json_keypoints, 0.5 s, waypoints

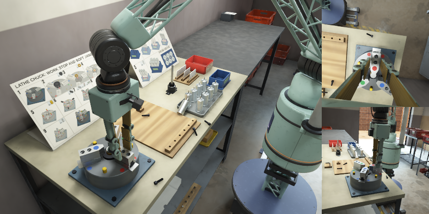R 499 756 146, 0 0 -100, -1 100 0, 39. Base. Camera 94 1133 701, 45 -67 -58, -83 -56 1
{"arm": {"points": [499.0, 756.4, 266.1, 499.3, 726.9, 146.1, 498.9, 785.7, 146.0]}, "base": [0.0, 0.0, 0.000]}

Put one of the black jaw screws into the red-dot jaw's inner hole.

{"arm": {"points": [505.0, 739.5, 302.4, 502.5, 717.9, 182.4, 507.7, 760.8, 182.4]}, "base": [0.0, -0.1, 0.000]}
